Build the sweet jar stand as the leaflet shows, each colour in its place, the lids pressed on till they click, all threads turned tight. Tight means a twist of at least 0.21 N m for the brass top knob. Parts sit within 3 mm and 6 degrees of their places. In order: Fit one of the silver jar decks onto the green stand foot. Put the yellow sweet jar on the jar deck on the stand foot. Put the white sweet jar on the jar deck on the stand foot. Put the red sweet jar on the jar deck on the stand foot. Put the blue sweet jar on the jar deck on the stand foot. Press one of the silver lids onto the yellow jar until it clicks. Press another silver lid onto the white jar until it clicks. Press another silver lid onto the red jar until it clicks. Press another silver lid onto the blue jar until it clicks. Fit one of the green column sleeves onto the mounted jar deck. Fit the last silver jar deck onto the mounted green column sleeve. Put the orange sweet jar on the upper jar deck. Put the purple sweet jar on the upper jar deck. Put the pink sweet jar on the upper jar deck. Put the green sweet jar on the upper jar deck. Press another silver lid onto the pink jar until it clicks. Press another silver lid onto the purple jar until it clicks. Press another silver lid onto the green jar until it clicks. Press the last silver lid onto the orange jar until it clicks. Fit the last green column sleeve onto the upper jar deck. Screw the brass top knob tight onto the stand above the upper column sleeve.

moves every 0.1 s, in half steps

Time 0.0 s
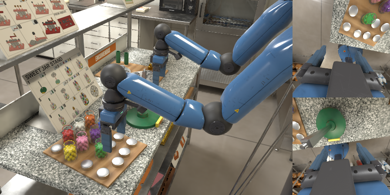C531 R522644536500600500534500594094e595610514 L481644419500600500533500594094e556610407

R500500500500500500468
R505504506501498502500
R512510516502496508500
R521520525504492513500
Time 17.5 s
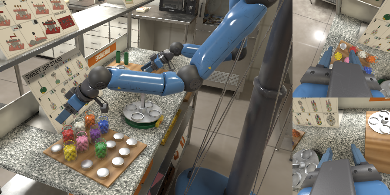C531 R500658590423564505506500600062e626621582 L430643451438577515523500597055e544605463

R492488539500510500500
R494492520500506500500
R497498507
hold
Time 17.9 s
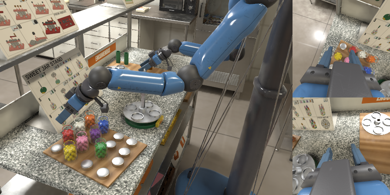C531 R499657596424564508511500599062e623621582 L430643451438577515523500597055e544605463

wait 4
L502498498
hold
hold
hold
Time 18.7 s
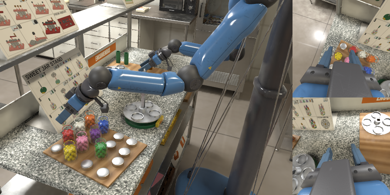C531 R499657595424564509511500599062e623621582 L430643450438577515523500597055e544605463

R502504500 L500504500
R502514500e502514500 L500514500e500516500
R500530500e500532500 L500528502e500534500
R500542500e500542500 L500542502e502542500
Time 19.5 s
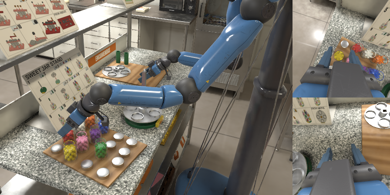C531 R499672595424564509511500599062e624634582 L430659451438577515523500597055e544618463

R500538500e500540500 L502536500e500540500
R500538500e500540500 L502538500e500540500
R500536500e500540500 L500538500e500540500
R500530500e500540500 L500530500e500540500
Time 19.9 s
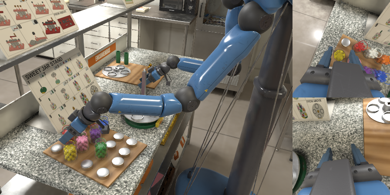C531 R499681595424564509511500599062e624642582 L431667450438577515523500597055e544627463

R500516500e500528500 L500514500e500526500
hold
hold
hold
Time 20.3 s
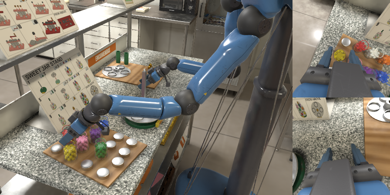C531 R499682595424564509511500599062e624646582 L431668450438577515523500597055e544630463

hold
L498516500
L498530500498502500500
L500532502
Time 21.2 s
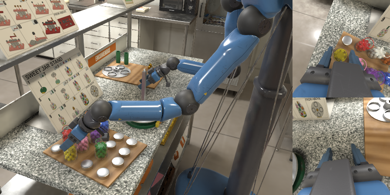C531 R499682595424564509511500599062e624646582 L430675451438577515524501597055e544630463

L500500500500500500460
L500498500500500500460
hold
L502500500500500500460
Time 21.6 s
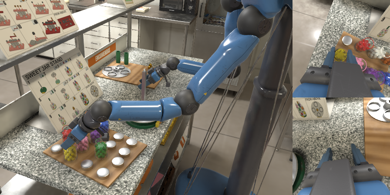C531 R499682595424564509511500599062e624646582 L430675451438577515524501597039e544630463

hold
L500496500
L500480500
L504460499
L518438498
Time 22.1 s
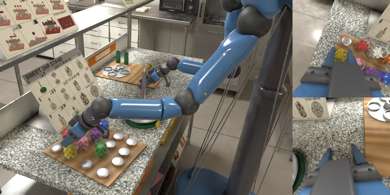C531 R499682595424564509511500599062e624646582 L430672451438577515523501597038e545631463

L534422496500502500500
L551422501500504500500
L565430508500506500500
L573446524502508500500
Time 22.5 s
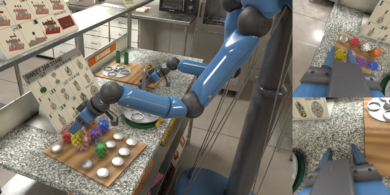C531 R499682595424564509511500599062e623646582 L439656450438577516525501597038e551634463

L577462540502506500500
L578478556500506500500
L579488568500508500500
L577496575
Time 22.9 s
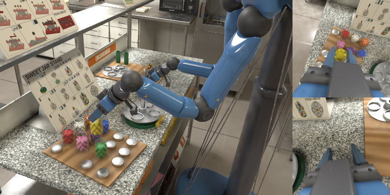C531 R499682595424564509511500599062e623646582 L456649460438577519530501596038e563641468

L573502578500506500500
L573506578500508500500
L575508577502506500500
L575508577502506500500
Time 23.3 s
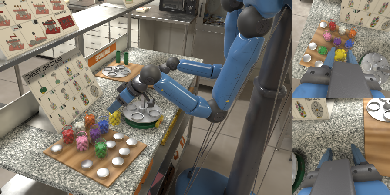C531 R499682595424564509511500599062e623646582 L474649479439576521534501594038e578646474

L575508577500506500500
L577508575500506500500
L576510573502508500500
L576510573502508500500
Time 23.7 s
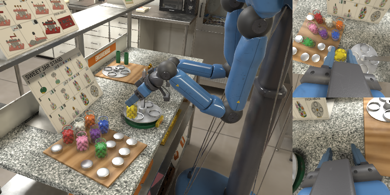C531 R499682595424564509511500599062e623646582 L491651495440576524538501592038e595647476

L576510573500506500500
L575510575500506500500
L571510576502506500500
L566510581502506498500
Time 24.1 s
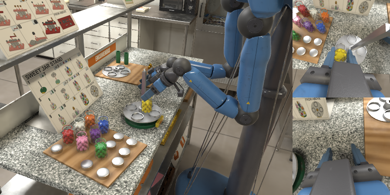C531 R499682595424564509511500599062e623646582 L508654512441576527542501591038e609646472

L558510583500508498500
L540508583
L518508580502506500500
L493508577
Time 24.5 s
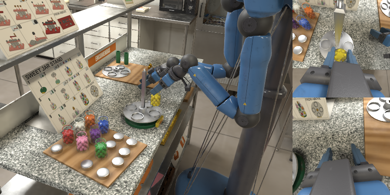C531 R499682595424564509511500599062e624646582 L517655530442576529546501589038e606646468

L472510574500504500500
L462512560
L463516543502502500500
L475520526
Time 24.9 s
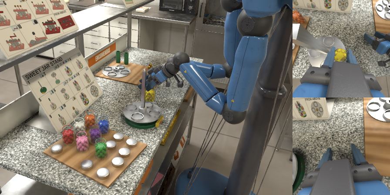C531 R499682596424564509511500599062e624646582 L510659544443577530547500588038e596647476

R502498500 L488518511
L496510501
hold
L502500500
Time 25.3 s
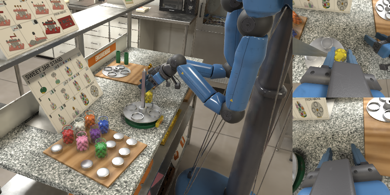C531 R499682595424564509511500599062e624646582 L508661545443576531548500588038e595647477

hold
hold
hold
L500500500
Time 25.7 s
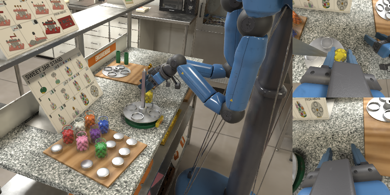C531 R499682596424564509511500599062e624646582 L508661545443576531548500588038e595647477

L500504500
L500508500
L500510498
L500508498
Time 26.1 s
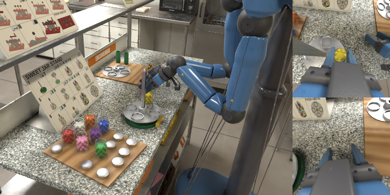C531 R499682596424564509511500599062e624646582 L508663545443576531548500588038e596647476

L500508500
L500508500
L500508500
L500508500
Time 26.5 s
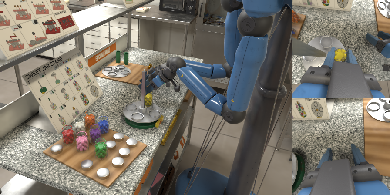C531 R499682596424564509511500599062e624646582 L508665545443576531548500588038e596647476

L500508500
L502506500
L502502500
hold
hold
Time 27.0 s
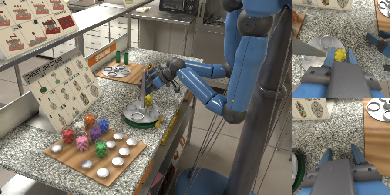C531 R499682596424564509511500599062e624646582 L508666545443576531548500588038e597647475

L500500500498500498516
hold
L500500500500500500500
hold
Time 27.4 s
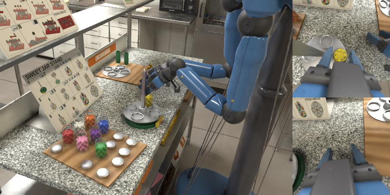C531 R499682596424564509511500599062e624646582 L508667545443577530548501588054e596647476

hold
hold
L502490500
L502474500
L509464496
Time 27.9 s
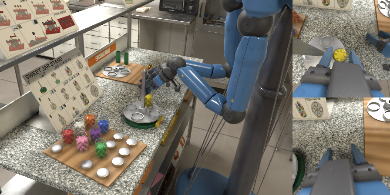C531 R499682596424564509511500599062e624646582 L508664545443577530548501588054e596647476

L524466486
L535476475500502498500
L541492462
L532504450500502498500
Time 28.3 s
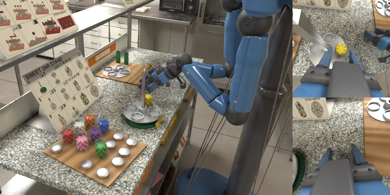C531 R499682596424564509511500599062e624646582 L515659540444577531548500587054e601647472

L515508439
L492508428
L469506419500498500500
L448500417498496500500
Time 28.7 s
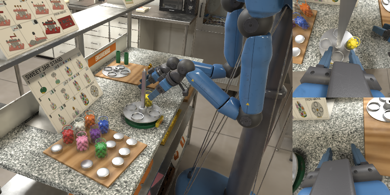C531 R499682595424564509511500599062e624646582 L514660524445577531549500587054e610646468

L435500423498496500500
L423500433500494500500
L411502444500494500500
L404502458498494500500
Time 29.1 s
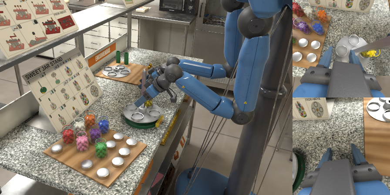C531 R499682596424564509511500599062e624646582 L497661509444578529546500589054e601647475

L400504467498494500500
L400506474
L400506476500494500500
L400504476
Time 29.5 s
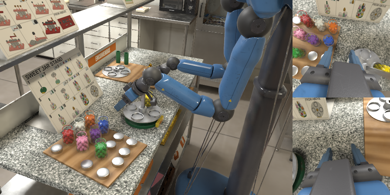C531 R499682596424564509511500599062e624646582 L478662503443578527543500590054e582646478

L400504476500494502500
L400504476498494502500
L398504474498494502500
L402504477500494500500
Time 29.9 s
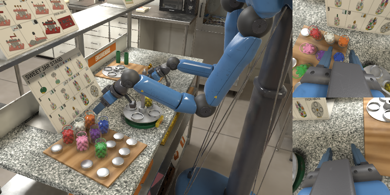C531 R499682595424564509511500599062e624646582 L455663497442577525540500592054e563641478

L407504478500494500500
L418508482
L435514486500496502500
L457518491
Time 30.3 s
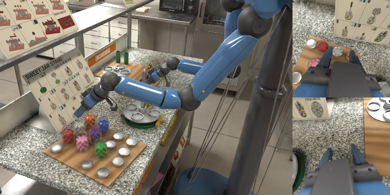C531 R499682596424564509511500599062e624646582 L434665492441577523536500593054e548634477

L477520497
L490514500
hold
L500502502
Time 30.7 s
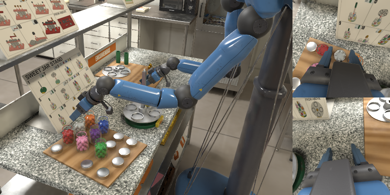C531 R499682596424564509511500599062e624646582 L431668491440577523536500593054e546632477

hold
hold
hold
L500512500
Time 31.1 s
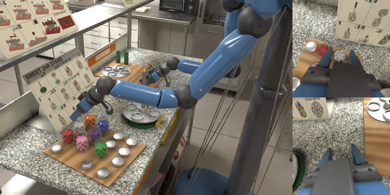C531 R499682596424564509511500599062e624646582 L431669491440577523536500593054e546633477

L502526500
L502530502
L500524502
L500512500
